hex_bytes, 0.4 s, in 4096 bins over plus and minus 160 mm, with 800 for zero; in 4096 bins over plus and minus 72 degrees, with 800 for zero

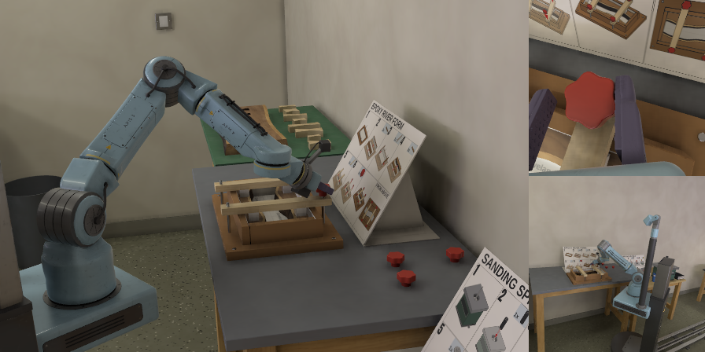R 129 577 1650, 69 57 46, 56 -1 -83, 52. Base. Camera 693, -1 31 95, 100 5 0

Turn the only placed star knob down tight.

8128207F780B6AF80C487800800800
